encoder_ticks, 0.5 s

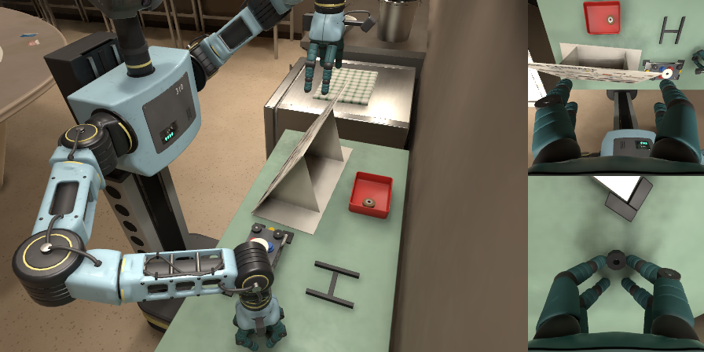R joints 84 64 -97 96 80 -78 4, 495 -351 19, 6 -8 -99, 86 51 1, 25, tips 18 -20 132, 19 21 132, -19 15 131, -19 -17 131. L joints 127 14 -91 56 -63 115 -42, 491 88 402, 0 0 -100, 0 -100 0, 112, tips 19 66 131, 19 -66 131, -19 -66 131, -19 66 131. Torso joints 652. Base. Camera 640 -609 729, -30 68 -67, 93 37 -5
3008,2775,946,3145,2959,1157,2089,25,18,-20,132,19,21,132,-19,15,131,-19,-17,131,3490,2202,1007,2685,1334,3358,1572,112,19,66,131,19,-66,131,-19,-66,131,-19,66,131,652,0,0,2048

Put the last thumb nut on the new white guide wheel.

3030,2784,960,3159,2972,1124,2087,6,18,-6,126,19,-2,122,-19,-3,123,-19,1,123,3490,2203,1008,2686,1334,3358,1572,112,19,66,131,19,-66,131,-19,-66,131,-19,66,131,652,0,0,2048
